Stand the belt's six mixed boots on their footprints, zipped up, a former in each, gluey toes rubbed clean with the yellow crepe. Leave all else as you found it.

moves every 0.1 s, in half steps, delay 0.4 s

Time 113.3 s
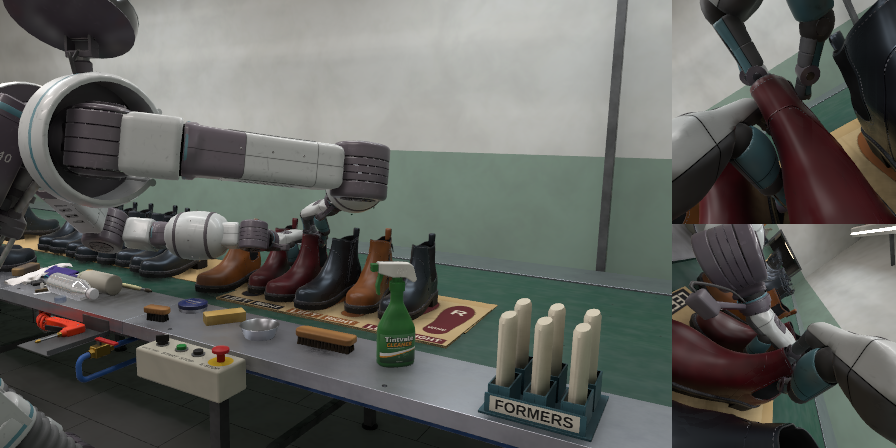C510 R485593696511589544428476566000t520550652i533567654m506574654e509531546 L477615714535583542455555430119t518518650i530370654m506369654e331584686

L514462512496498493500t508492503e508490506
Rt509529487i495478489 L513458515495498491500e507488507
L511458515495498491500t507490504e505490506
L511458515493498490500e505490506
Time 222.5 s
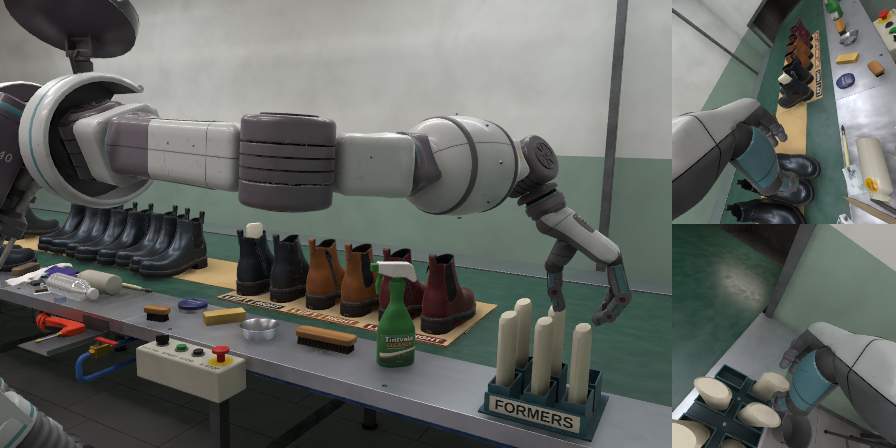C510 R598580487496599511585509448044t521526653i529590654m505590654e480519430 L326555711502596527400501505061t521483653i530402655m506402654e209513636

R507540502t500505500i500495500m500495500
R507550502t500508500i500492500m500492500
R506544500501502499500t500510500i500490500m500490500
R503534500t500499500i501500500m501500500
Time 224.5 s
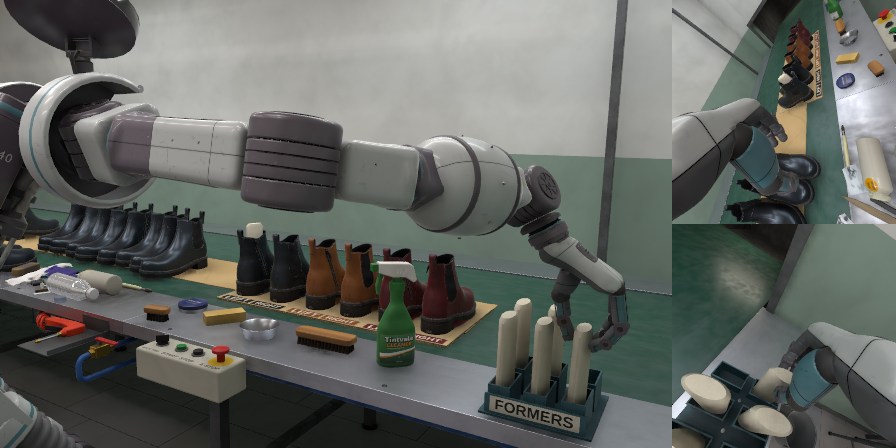C510 R600591487497599511584508447022t521537653i530580654m505579654e482519431 L326555711502596527400501505061t521483653i530402655m506402654e209513636

R501392501
R501372501
R501364501
R500362506
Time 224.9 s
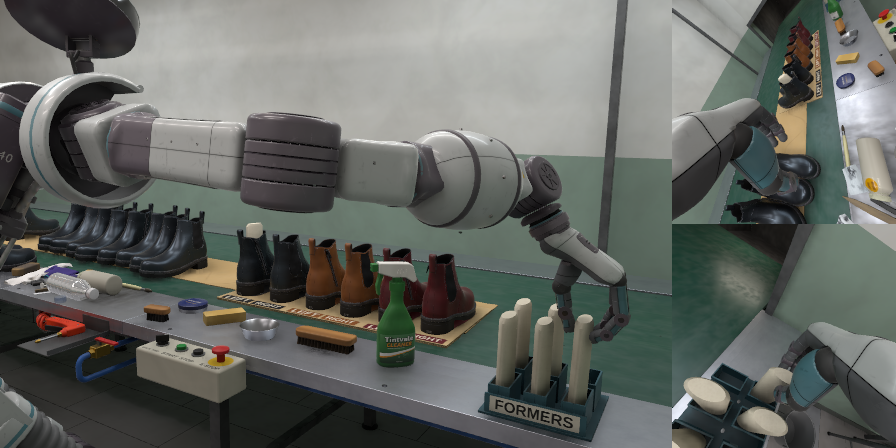C510 R600583487498599511584508447022t521536653i530579654m506578654e481519431 L327555711502596527400501505061t521483653i530402655m506402654e209513636

R498362513
R485386543
R471422584
R461460617497498500500
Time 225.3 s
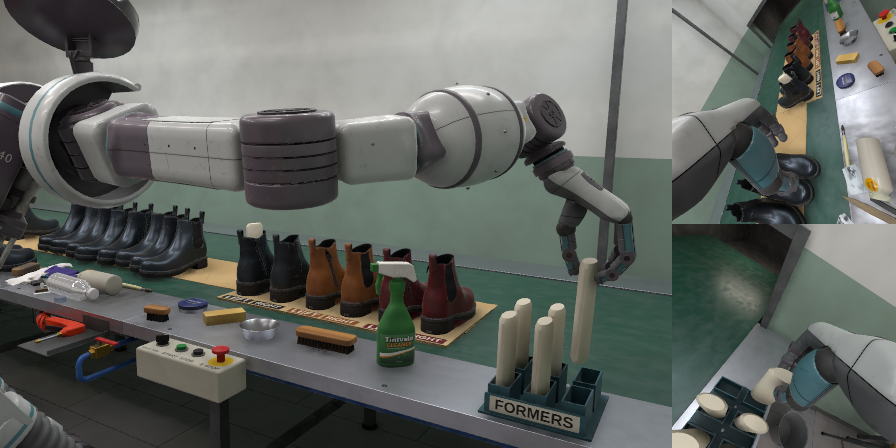C510 R600556487498599511584508447022t521536653i530579654m506578654e482517431 L326555711502596527400501505061t521483653i530402655m506402654e209513636

R454486631
R453498635e532472547
R451500634e533468551
R451500631501498501500e533468554
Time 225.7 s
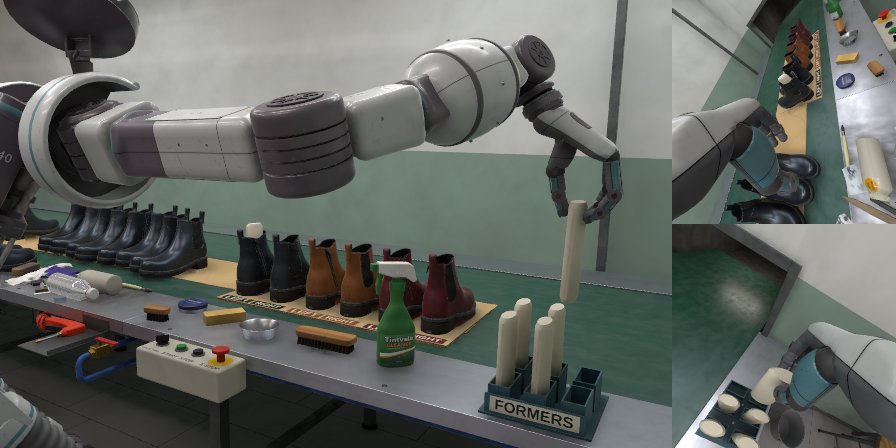C510 R595538502498599511585507447022t521536653i530579655m506578654e487512437 L326555711502596527400501505061t521483653i530402655m506402654e209513636

R451502631e535466563
R453498632
R453498632
R450500629501498501500
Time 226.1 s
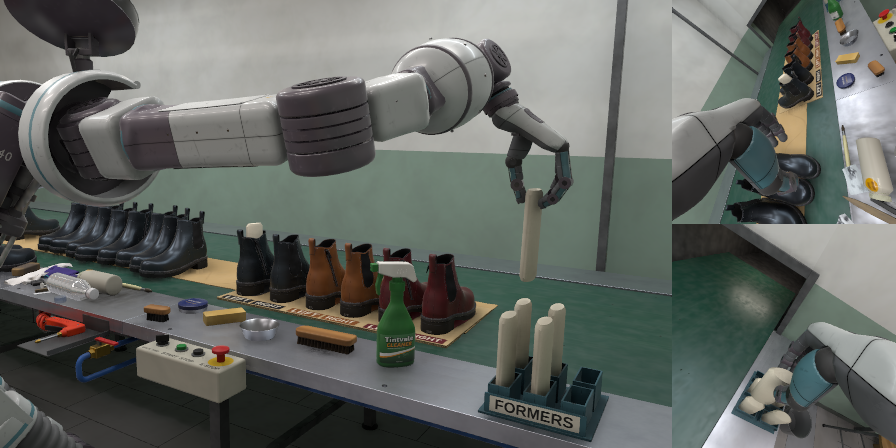C510 R585538529498599510585507448022t521536653i530579654m506578654e494506447 L326555711502596527400500505061t521483653i530402655m506402654e209513636

R446500628e530458581
R440500625e527458583
R435498624e524462586
R428502620e523474587
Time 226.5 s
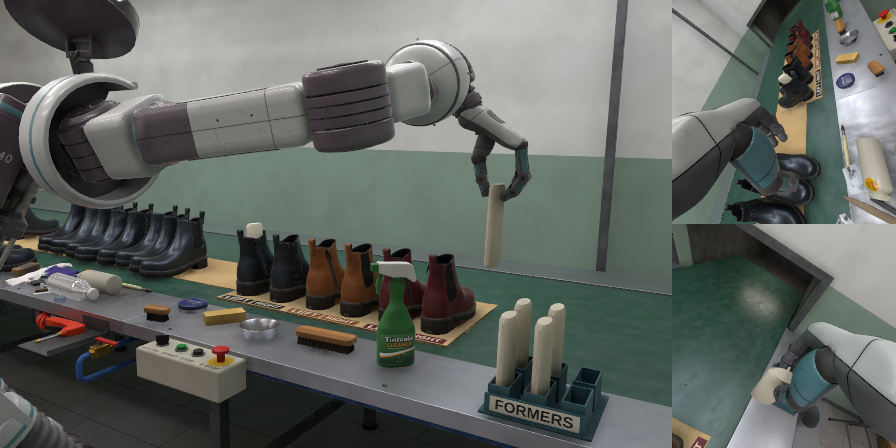C510 R575538557498599510585507448022t521536653i530579654m506578654e502500462 L326555711502596527400500505061t521483653i530402655m506402654e209513636

R422500617t502512497e519472589
R417500611e514472587
R411502608e511476590
R406500602e509480590
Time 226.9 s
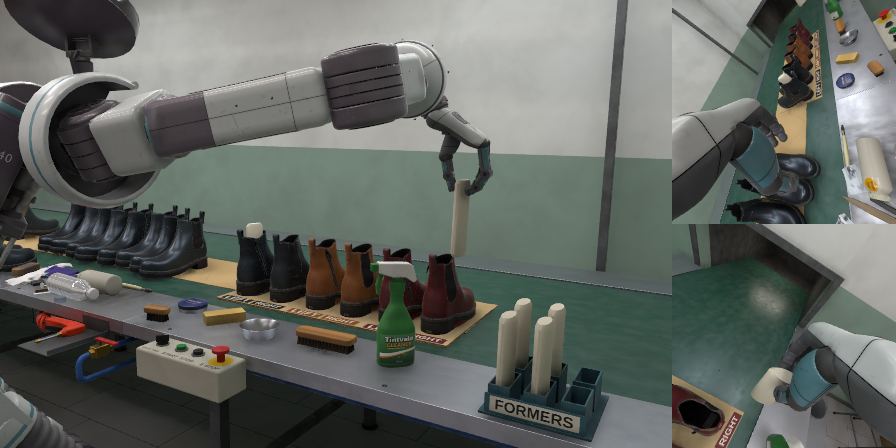C510 R562538582498599510586507449022t521536653i530579654m506578654e507492480 L326555711502596527400500505061t521483653i530402655m506402654e209513636

R401502599500498503500e506482592
R398500596e501480594
R397502594e494470597
R397502591e483448597
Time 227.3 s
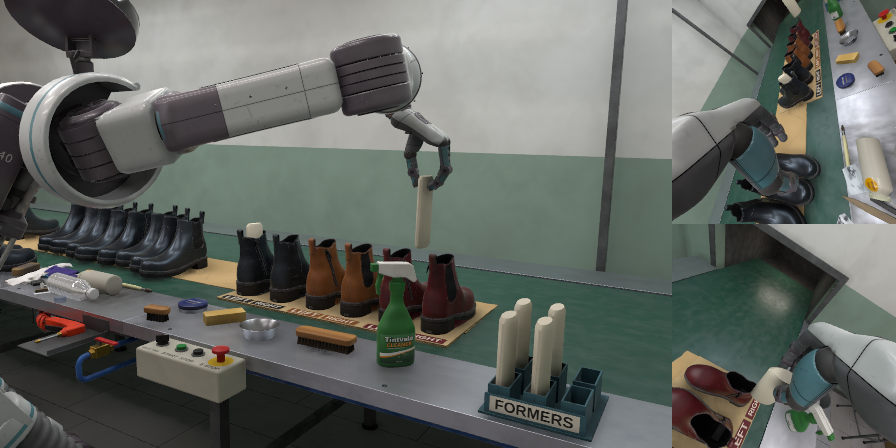C510 R544538605498599511586507449022t522536653i530579655m506578654e510487498 L326555711502596527400500505061t521483653i530402655m506402654e209513636

R395500590e474440602
R394498591e474458605
R394500591e464452609
R397502591e457452610
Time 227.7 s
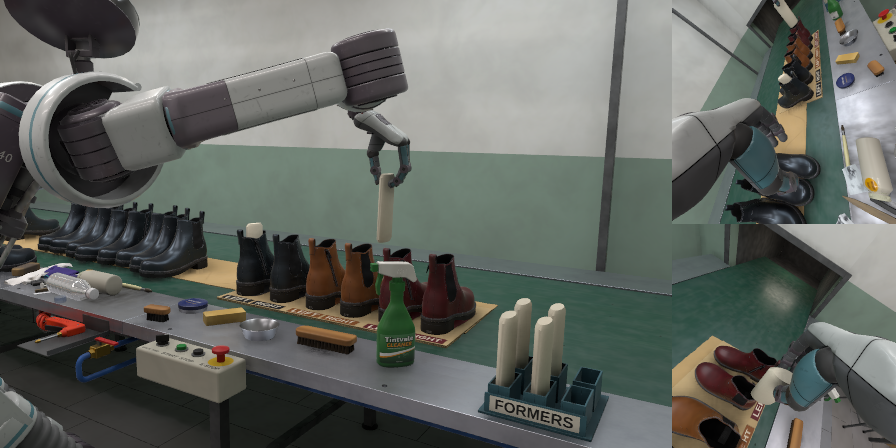C510 R523539625497599510586508450022t522536653i530579655m506578654e509480518 L327555711502596527400500505061t521483653i530402655m506402654e209513636

R397500591e455468611
R394502591e451476610
R395502593e437464609
R401498587e436468602
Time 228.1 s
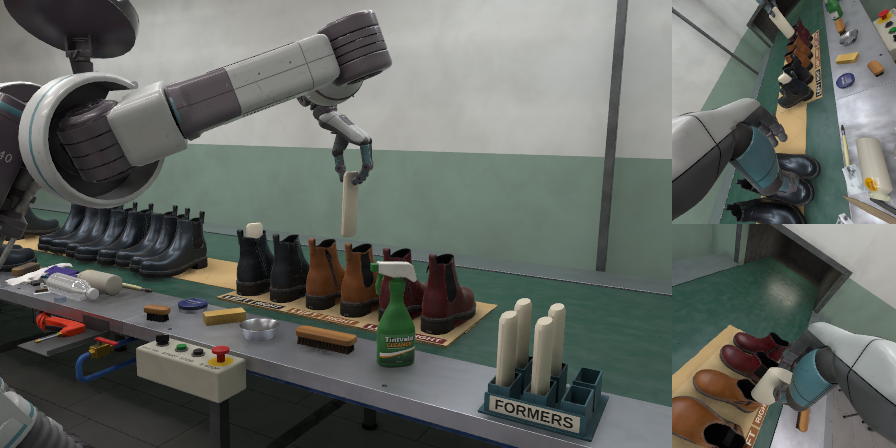C510 R502539644498599510586507449022t522536653i530579655m506578654e502470541 L327555711502596527400500505061t521483653i530402655m506402654e209513636

R409500578e443488592
R425500566e454500574
R441504554e462506562
R457500539e471502543
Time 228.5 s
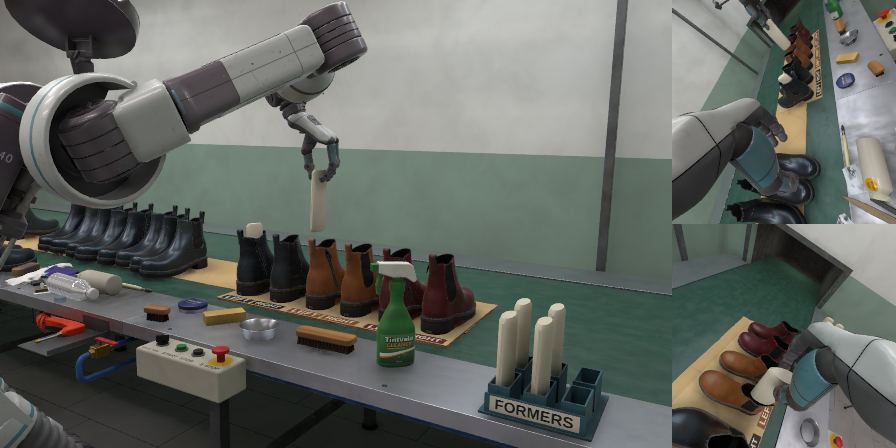C510 R481540663497599510586507450022t522536653i530579655m506578654e491464564 L326555711502596527400500505061t521483653i530402655m506402654e209513636

R469500525
R482500513
hold
hold
